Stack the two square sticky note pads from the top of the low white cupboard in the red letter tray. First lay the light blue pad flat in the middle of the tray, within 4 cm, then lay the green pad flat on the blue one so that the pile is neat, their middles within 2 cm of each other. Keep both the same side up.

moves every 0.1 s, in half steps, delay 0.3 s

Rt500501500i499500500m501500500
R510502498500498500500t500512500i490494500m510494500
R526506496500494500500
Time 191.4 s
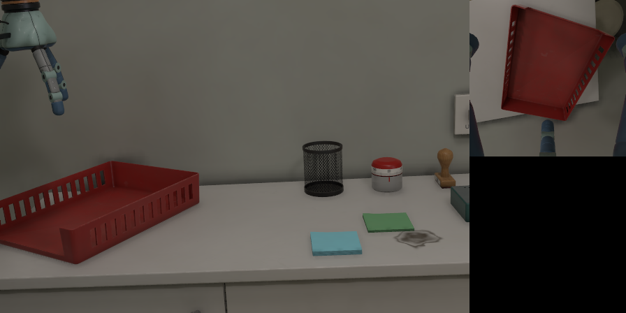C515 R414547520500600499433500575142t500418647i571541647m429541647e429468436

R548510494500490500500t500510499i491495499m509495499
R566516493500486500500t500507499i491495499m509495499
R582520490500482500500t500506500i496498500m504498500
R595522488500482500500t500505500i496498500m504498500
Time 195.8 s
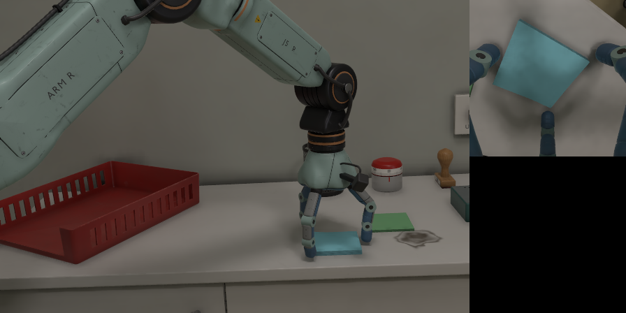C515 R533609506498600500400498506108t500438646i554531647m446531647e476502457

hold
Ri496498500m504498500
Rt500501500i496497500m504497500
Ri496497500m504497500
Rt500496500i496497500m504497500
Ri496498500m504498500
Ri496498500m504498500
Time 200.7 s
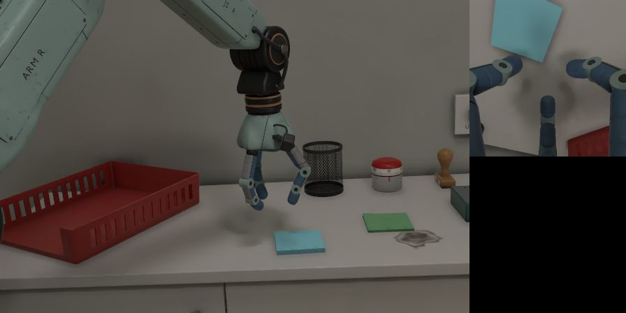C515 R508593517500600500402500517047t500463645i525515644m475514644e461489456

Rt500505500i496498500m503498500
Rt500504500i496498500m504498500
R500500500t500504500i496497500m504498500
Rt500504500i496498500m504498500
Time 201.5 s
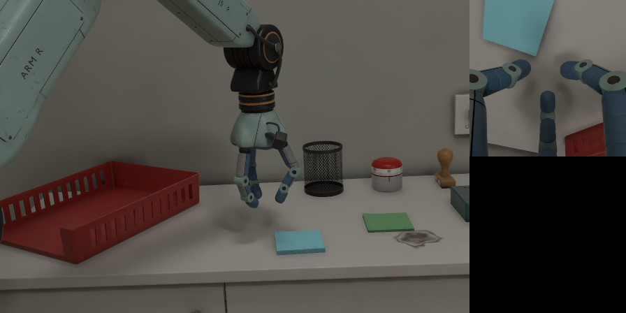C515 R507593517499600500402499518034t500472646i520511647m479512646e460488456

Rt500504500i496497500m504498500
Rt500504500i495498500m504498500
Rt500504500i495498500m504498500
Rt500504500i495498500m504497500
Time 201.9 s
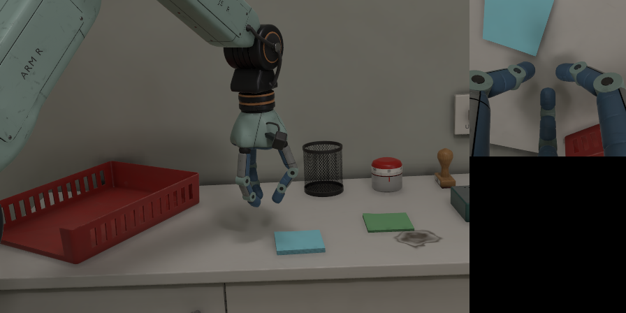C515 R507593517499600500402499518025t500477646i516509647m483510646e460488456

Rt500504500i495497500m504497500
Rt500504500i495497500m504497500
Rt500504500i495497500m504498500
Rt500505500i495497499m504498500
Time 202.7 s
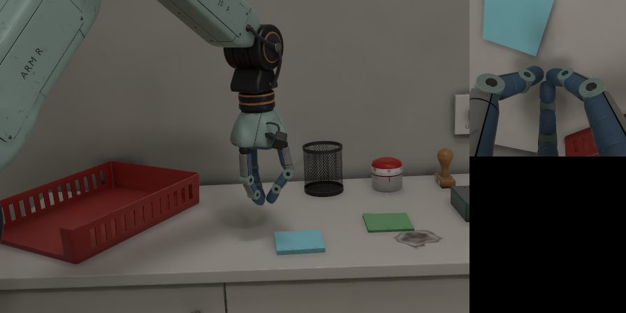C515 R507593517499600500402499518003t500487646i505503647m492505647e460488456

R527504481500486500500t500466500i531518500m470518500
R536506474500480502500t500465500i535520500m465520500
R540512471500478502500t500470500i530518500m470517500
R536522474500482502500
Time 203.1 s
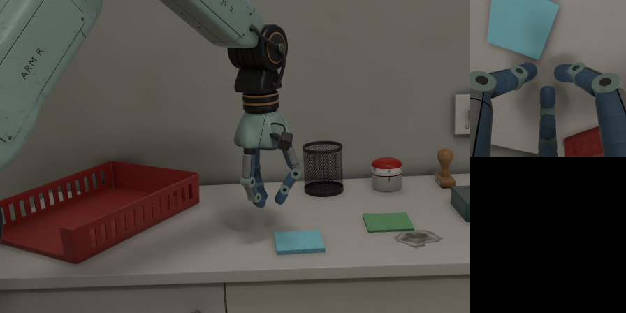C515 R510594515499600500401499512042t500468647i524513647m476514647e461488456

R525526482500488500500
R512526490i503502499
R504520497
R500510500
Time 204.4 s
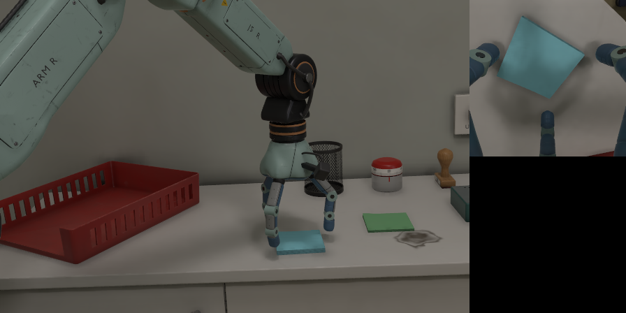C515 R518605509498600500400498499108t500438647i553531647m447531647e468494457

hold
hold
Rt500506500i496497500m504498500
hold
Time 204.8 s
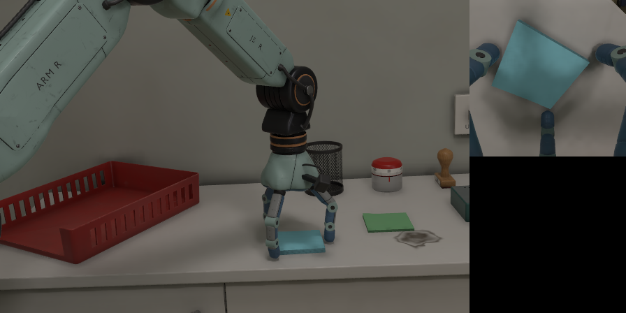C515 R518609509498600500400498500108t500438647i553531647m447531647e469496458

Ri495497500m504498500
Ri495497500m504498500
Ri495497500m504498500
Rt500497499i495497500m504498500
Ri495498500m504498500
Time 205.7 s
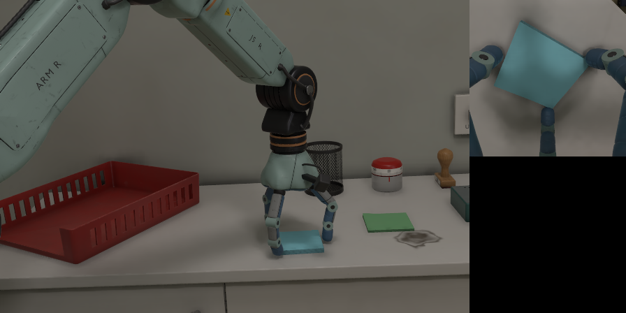C515 R518609509498600500400498500093t500440646i544525646m454527647e469496458

Rt500506500i492496500m508496500
Rt500507500i491496500m508496500
Rt500507500i491496499m508496500
Rt500507500i491496499m508496500
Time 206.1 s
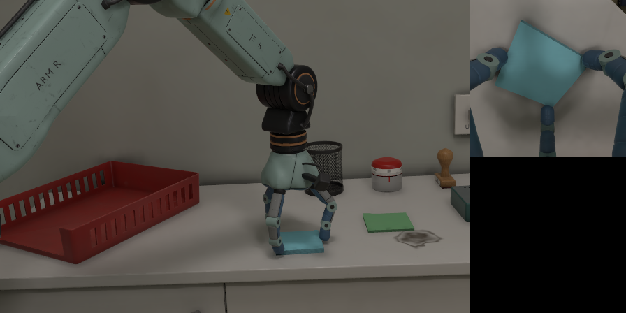C515 R518609509498600500400498500085t500447646i542523646m457524646e469495458

Ri490495498m509495499
Rt500505500i488494499m511495499
Rt500505499i487494498m512494498
Rt500505499i487494498
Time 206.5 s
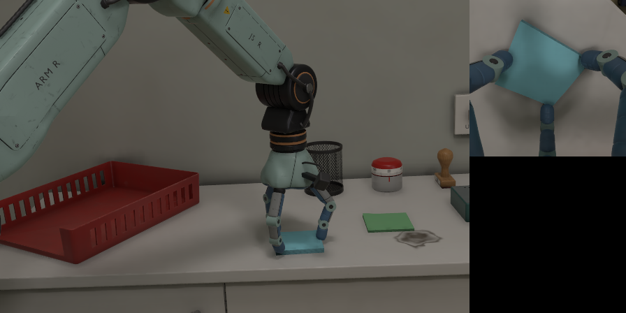C515 R518608509498600501400498500079t500452646i541523647m458523646e469495458

hold
R500504500
hold
hold
R500502500
hold
hold
R500500500
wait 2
R500496500
R500492500
R500484500500500498500
R500478500
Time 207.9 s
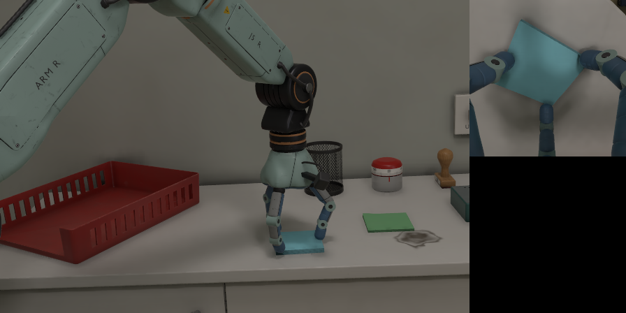C515 R518608509498600500400498500077t500453646i541522647m458522646e469495458

R500472500
R500468500
R500472500
R500486500
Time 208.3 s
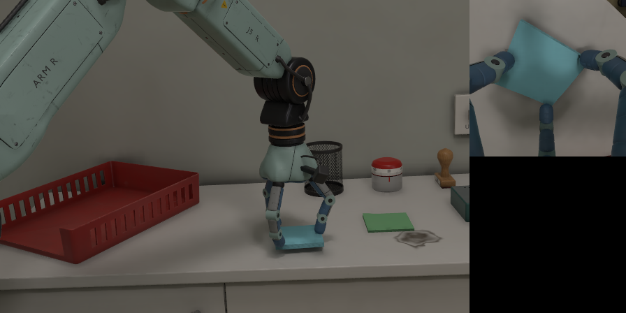C515 R518605509499600500400499500077t500453646i541522647m458522646e468494457

hold
hold
hold
R494498503
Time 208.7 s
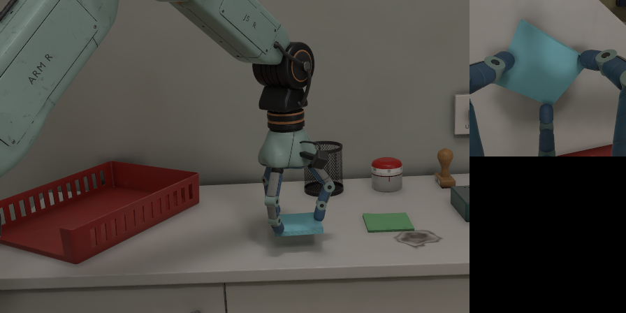C515 R518600509499600500400499500077t500453646i541522647m458522646e466491455

R487496506
R477492510500502498500
R468488514500506498500
R457486520500508500500
R449484525500510502500
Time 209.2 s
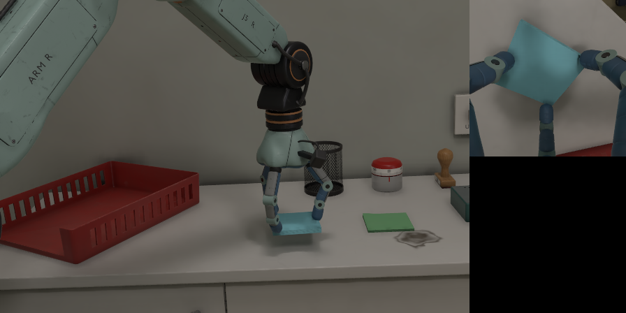C515 R517600510499600500400499500077t500453646i541522647m458522646e466491456

R442478528500512502500
R432476532500512500500
R423474537500512500500
R419472538500512502500
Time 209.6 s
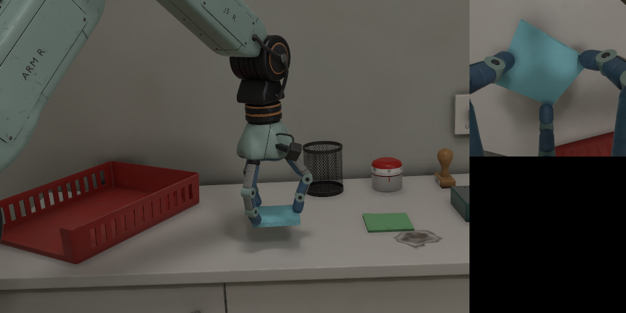C515 R506596515499600500400499507077t500453646i541521647m458522646e459487456

R417472538500512502500
R418474540500512500500
R414478541500512500500
R414480541500512502500
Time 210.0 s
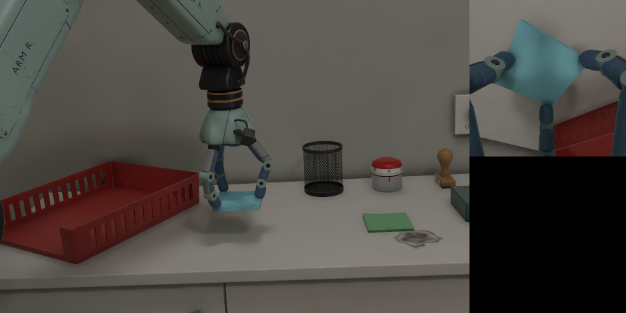C515 R492591521500600500401500515077t500453646i541522647m458522646e453484456

R414484541500510502500
R412488543500510502500
R412492543500512502500
R412496543500512502500
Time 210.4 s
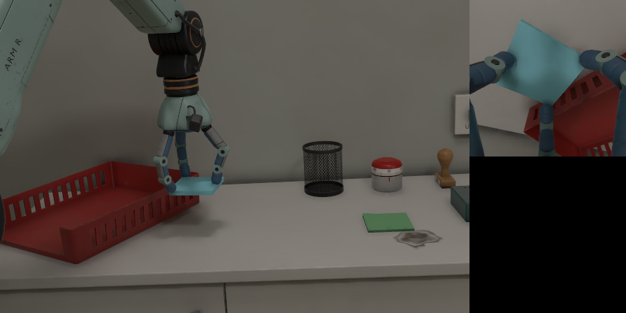C515 R471585531500600500403500525077t500453646i541522647m458522646e444482458

R414498541502512502500
R412502541502512502500
R414510541500512500500
R420522540500512500500
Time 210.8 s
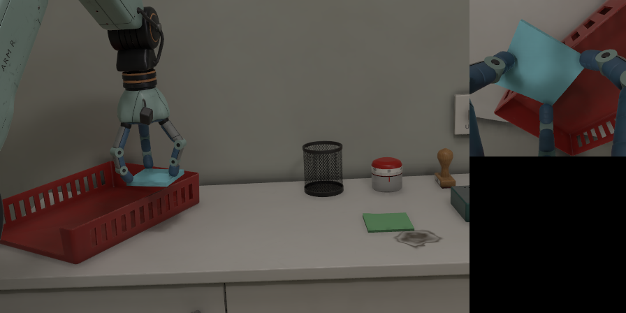C515 R454584539500600500405500532077t500453646i541521647m458522646e440483462

R431536534500512502500
R444548526500510502500
R459554521502510502500
R474554515502512502500
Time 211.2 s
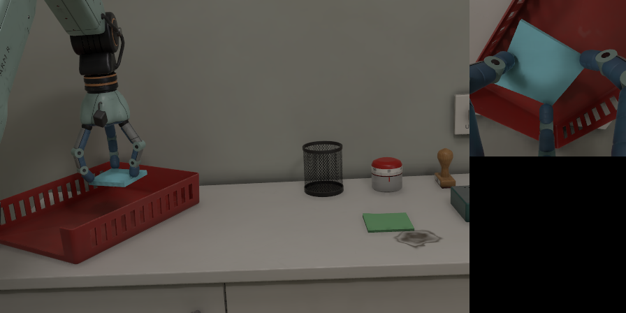C515 R433587549500600500409500542077t500453646i541522647m458522646e432488470

R483550507500512500500
R489544504500510500500
R494536503500508500500
R498528502502508500500
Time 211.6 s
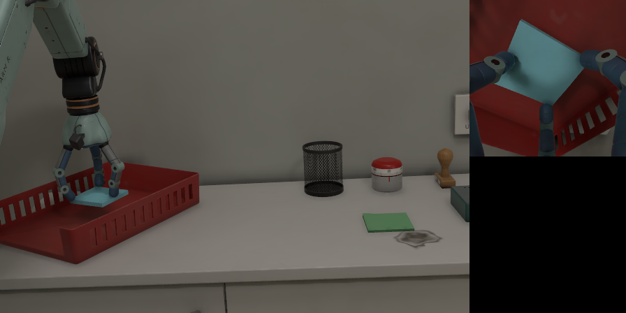C515 R425599553499600500413499549077t500453646i541521647m458522646e429494477

R498520502
R498512500
hold
hold
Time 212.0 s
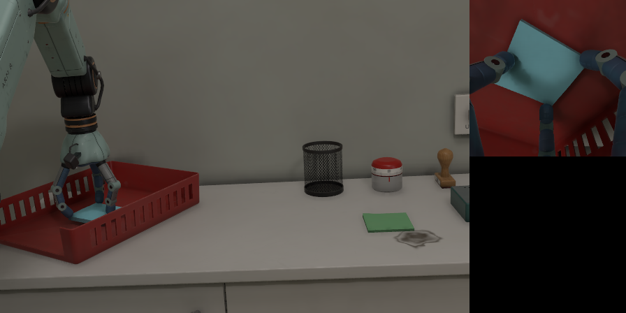C515 R424606553500600500416500554077t500453646i541521647m458522646e429496479

R500500500
R500496500t500500501i493498500m507498500
Rt500491501i505505501m496504501
R500496500t500486500i512509500m489509500
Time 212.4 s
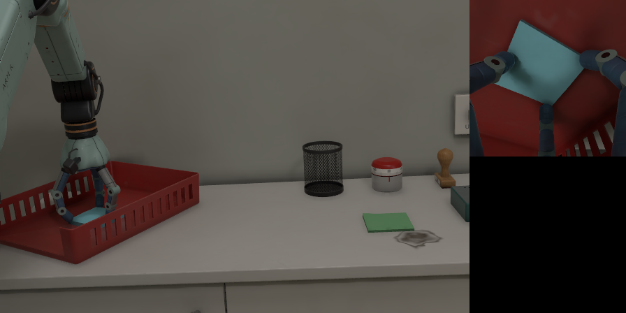C515 R424607553500600501416499555077t500453646i540521647m458522646e429497479

R500496500t500487500i514510500m488509500
R500492500i510506499
R502482500t500497500
R506470499500498500500
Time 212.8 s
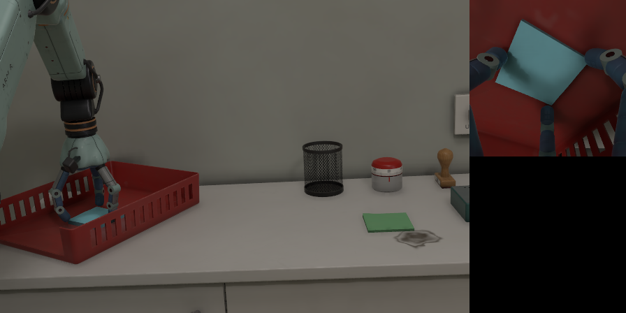C515 R424606553500600501416499555095t500443647i547527647m452527647e429496479

R516452497498498500500
R527436493498498498500
R549432490497494496500
R569438486497492496500
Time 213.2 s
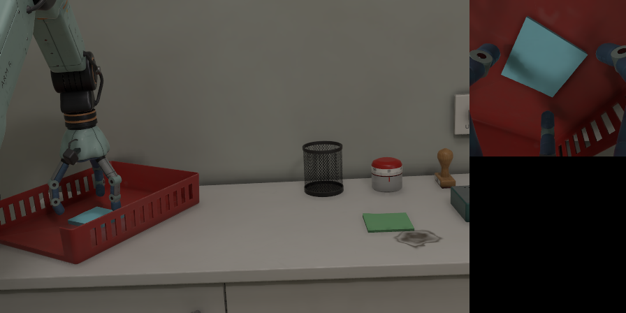C515 R425601553500600501416500554108t500438647i554531647m446531647e429495478

R586456483497490496500
R596476480497490494500
R600490479495488493500
R598496481495488493500
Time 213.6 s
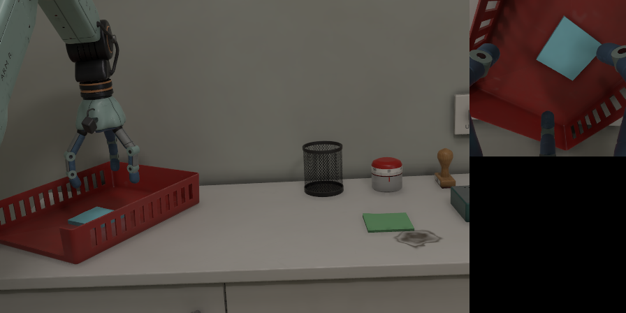C515 R437587551502600500414502550108t500438647i554531647m446531647e432489472

R600498481497488494500
R600498481497490494500
R602498479497490492500
R600500479499488492500
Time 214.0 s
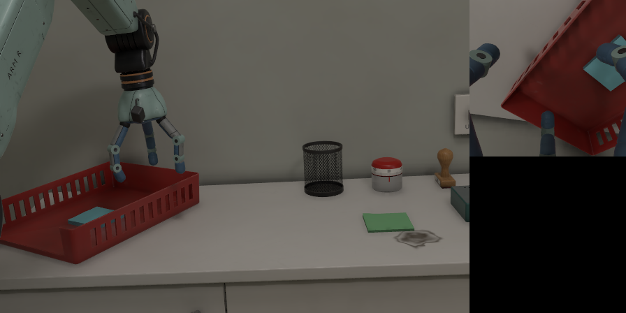C515 R461585546506600497409507541108t500438647i554531647m446531647e441489469

R600500479499488492500
R600498481497490492500
R600498481497490494500
R598500479499488494500
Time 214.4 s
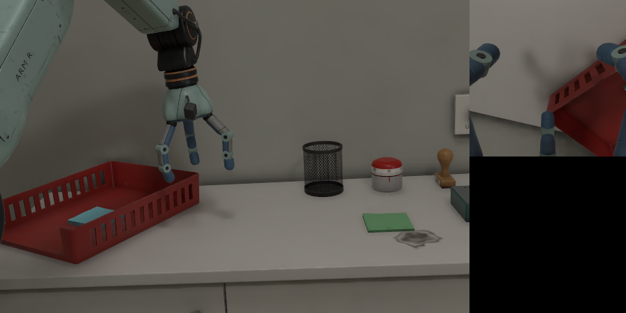C515 R484585542511599496406511533108t500438647i554531647m446531647e449491467

R600498479499488492500
R600498479499490492500
R598500481499490492500
R600498481499488492500
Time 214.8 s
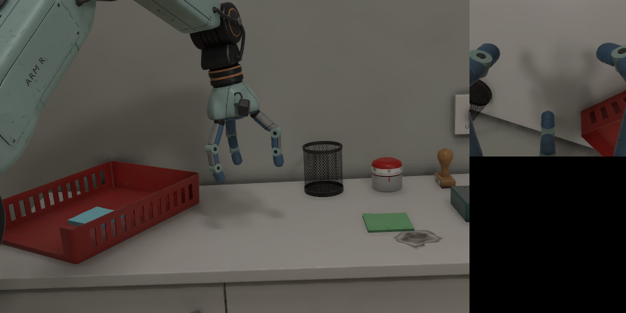C515 R506585537515599496404516525108t500438647i554531647m446531647e457495467

R600498481499488492500
R600500479499490492500
R600502479499490492500
R598504481501488494500
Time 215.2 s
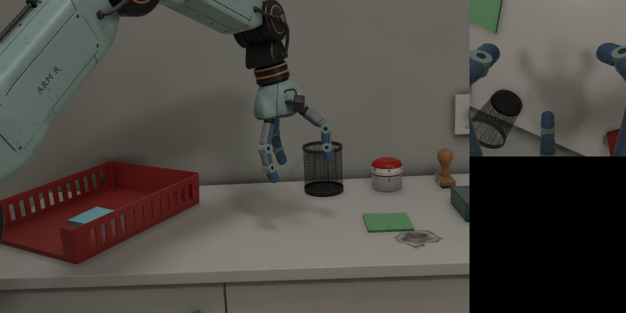C515 R528584533520598496403520516108t500438647i554531647m446531647e465501467

R594516482501488494500
R584532484499490492500
R561546488499494494500
R535554494501496496500
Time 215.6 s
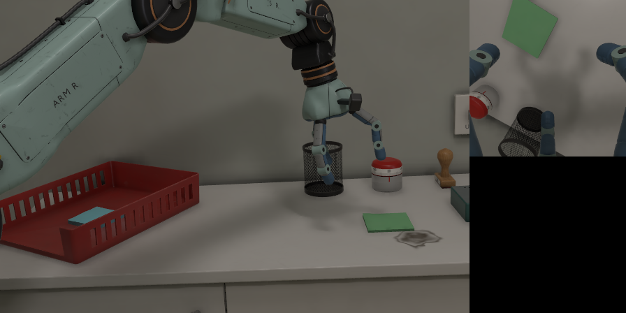C515 R549586529524597498403524508109t500438647i554531647m446531647e475511467

R516550497
R504538499
R500522500
hold
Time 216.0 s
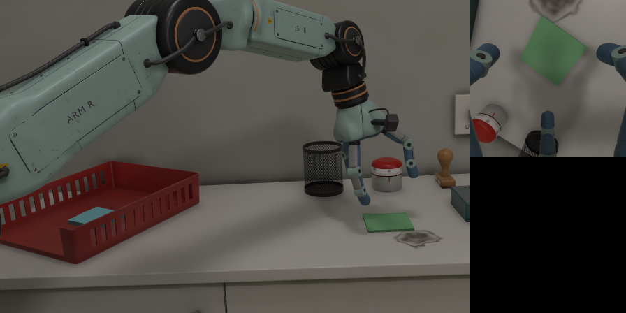C515 R558596527527596499404527505109t500438647i554531647m446531647e480519468

hold
hold
R500516498t500504500i496498500m503498500
R500530498t500507500i495497500m504497500
R500536498t500503500i497498500m503498500
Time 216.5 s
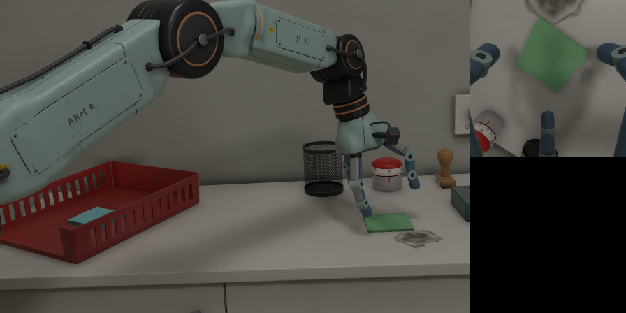C515 R558599527527596499404527505109t500438647i554531647m446531647e480520468

R500532500500502500500t500503500i497498500m503498500
R500524500t500499500i500501500m500501500
R500516500t500501500i495498500m505498500
R500508500t500498500i501500500m499501500
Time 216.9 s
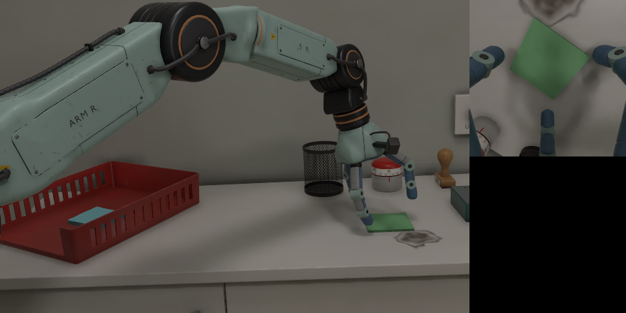C515 R558604527527596499404527505100t500443647i550529647m449529647e481521469

hold
Ri502501500
Ri502501500
Rt500506500i496498500m504498500
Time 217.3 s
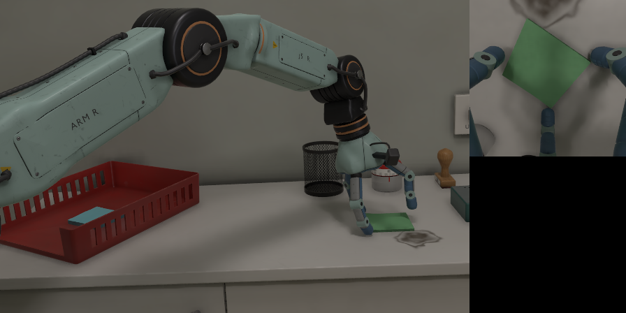C515 R558608527527596499404527506097t500443647i549528646m452528647e481523469

Rt500511500i495497500
hold
R500500500t500501500i495497500m504497500
Rt500502500i495498500m504497500
Rt500501500i499499500m501499500
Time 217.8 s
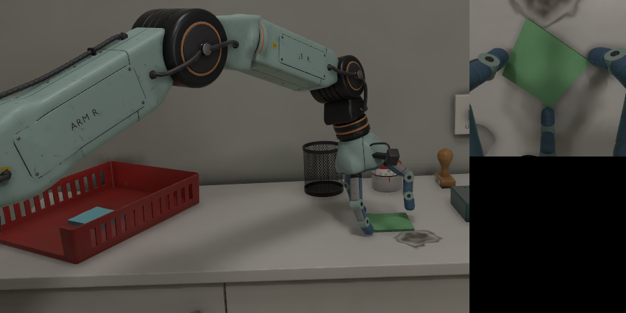C515 R558608527527596499404527506090t500449647i546526646m453527647e481523469

Rt500505499i495497500m505498500
Rt500505499i493496500m507497500
Rt500506499i492496499m509496499
Rt500498500i499501500m503499500
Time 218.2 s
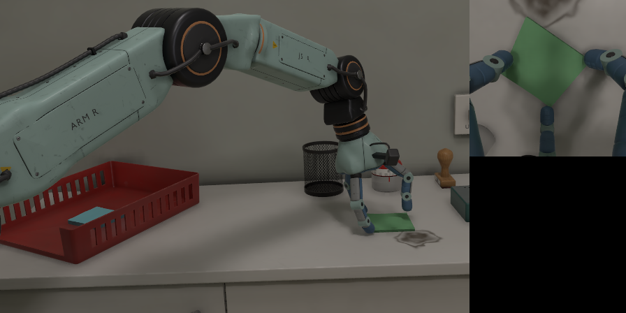C515 R558608527527596499404527506084t500452647i544525646m455525647e481523469

hold
Rt500496501
Rm501501500
hold
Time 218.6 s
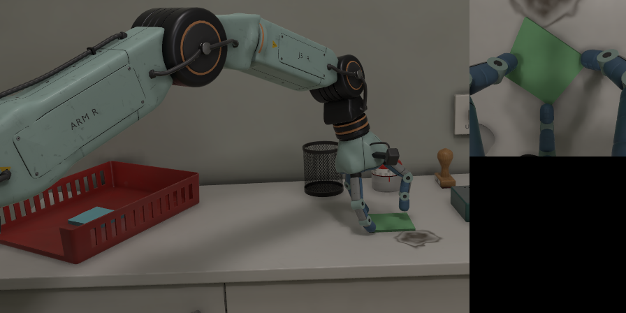C515 R558608527527596499404527506077t500455646i541523646m459523646e481523469

R500504500i499502501
Rm501502501
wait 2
Ri499502500m502502500
hold
R494506499498500502500i498502500
R487506498499500504500
R478506500499500506500
R469506499499500508500
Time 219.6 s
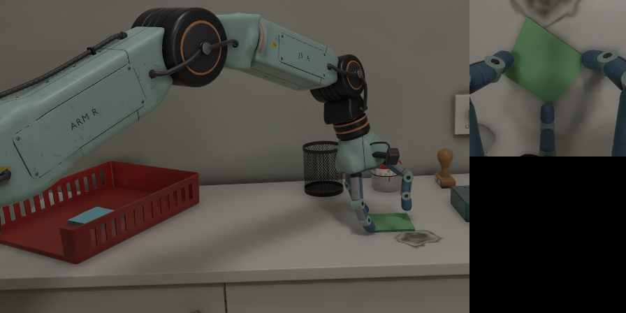C515 R558608527527596499404527506079t500453647i541523647m459523647e481523469

R461506498500500512500
R457508497500500512500
R459508497500500512500m502503501
R463508498500500512500i498502500
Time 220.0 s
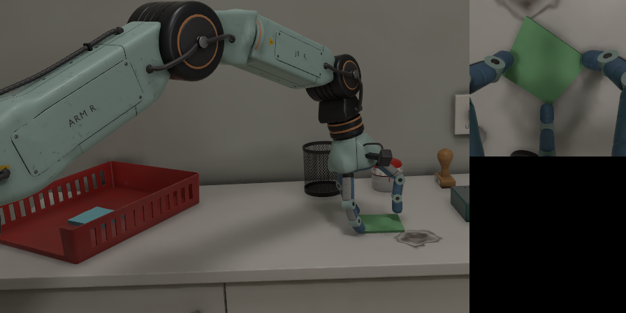C515 R553608527521598499403521506079t500453647i541524647m459523646e480521469

R472508501
R480508499499500506500i498501499m502504500
hold
hold
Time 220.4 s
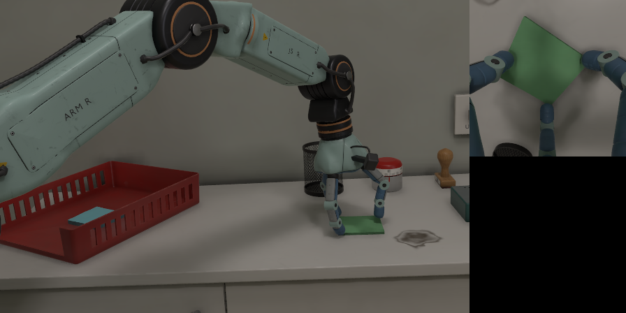C515 R545608526513599499401513506079t500453647i541524647m459523647e479517468

R498506500
Ri497500500
Rt500494500i503503500m497507500
R498502500t500485500i512509500m487513500
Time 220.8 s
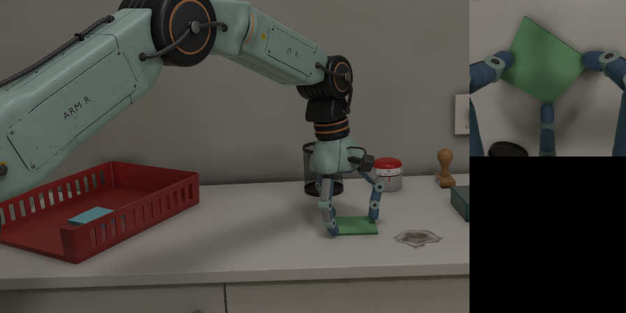C515 R543609526511599500401511506079t500453647i542524646m459523646e478516468

R498500500i514510500m485513500
R500500500500500502500i511506500m487509499
Ri504500500m496499500
R502502500501500506500i500498500m501495500
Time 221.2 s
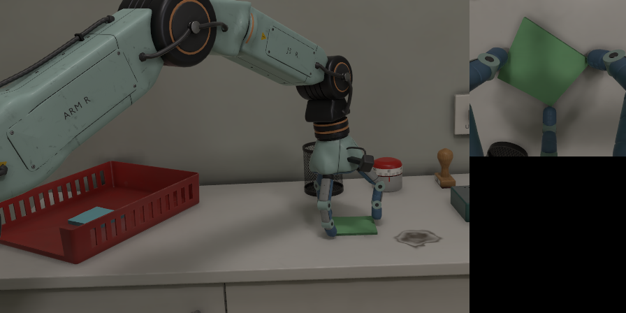C515 R543609526511599499401511506099t500443647i548530647m452532647e478516468

R502504500500502510500i499498500
R504506497500502512500
R506506497500502512500
R504506497502502512500
